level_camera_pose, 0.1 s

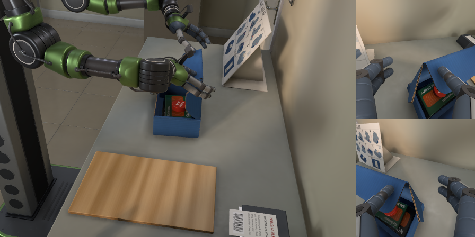R 103 531 922, 74 50 44, 45 11 -88, 84, tips 0 -51 145, 12 49 147, -12 50 147. L 111 531 1183, 71 51 -49, -52 -10 -85, 84, tips 0 51 146, 12 -50 147, -12 -50 147. Base. Camera 757, 4 59 81, 100 -7 0
R526633481574550544545511412084t500500500i500500500m500500500 L528633546571551451448490415084t500500500i500500500m500500500 B500500500

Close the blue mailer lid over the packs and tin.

R527634481569545556553521418084 L529634545565545439441479422084i500499500
